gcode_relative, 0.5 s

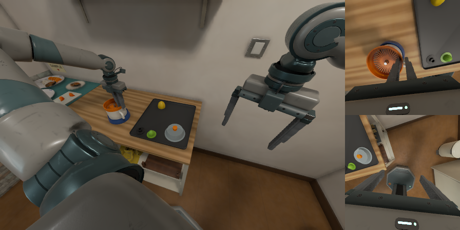R 440 30 291, 0 0 -100, 0 -100 0, 128. L 328 674 120, -1 0 -100, 34 -94 0, 18. Base. Camera 116 57 582, 54 48 -69, 66 -75 0

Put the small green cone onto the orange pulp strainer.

T2 G91 G1 X5.7 Y-52.9 Z17.8
